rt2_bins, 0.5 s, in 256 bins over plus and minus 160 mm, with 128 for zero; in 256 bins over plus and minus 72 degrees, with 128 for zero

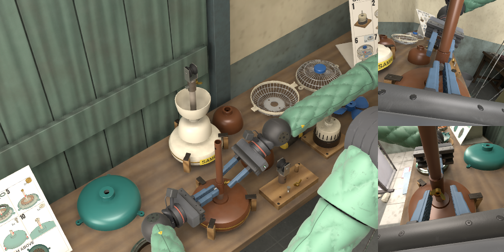R 516 368 131, -11 91 -41, 98 18 12, 36. L 500 425 124, 18 -98 0, -98 -18 0, 9. Camera -432 891 1440, 65 -28 -70, -45 -89 -6

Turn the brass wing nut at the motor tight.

0 154 133 127 128 128 128 171 128 128 128 128 128 128 255
